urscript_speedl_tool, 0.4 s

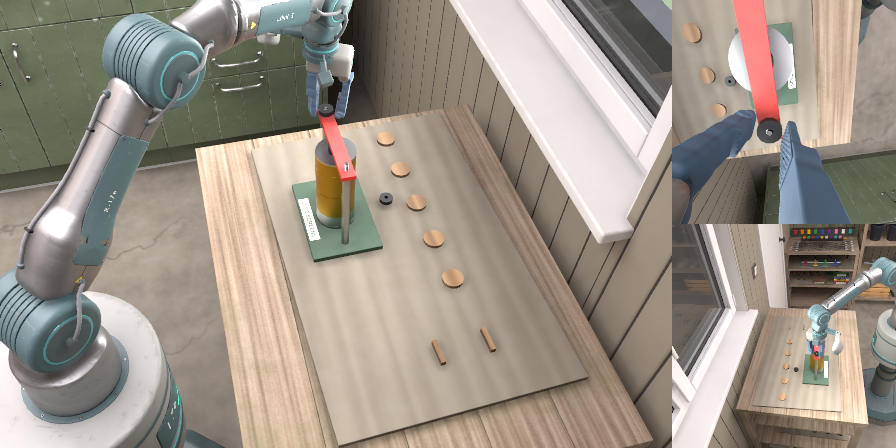R -37 926 1082, -7 100 2, -98 -7 16, 36. Base. Camera 1182, 0 77 64, 100 0 0

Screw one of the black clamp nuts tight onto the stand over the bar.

speedl(in_tool([0.028, -0.011, 0.000, 0.01, 0.15, -1.96]), a=5)
rq_move(153)
set_base([0.000, 0.000, 0.000])
